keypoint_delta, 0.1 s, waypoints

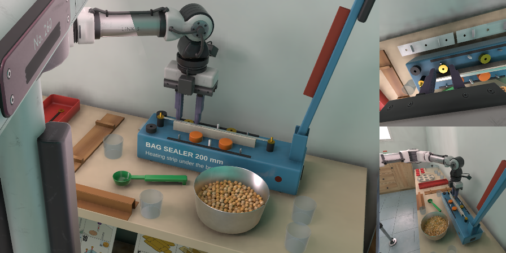R 38 610 1045, 0 100 1, 95 0 -30, 33. Base. Camera 710, 3 52 85, 100 -7 0

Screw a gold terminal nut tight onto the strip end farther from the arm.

R500510502501501497501500497 B500500500
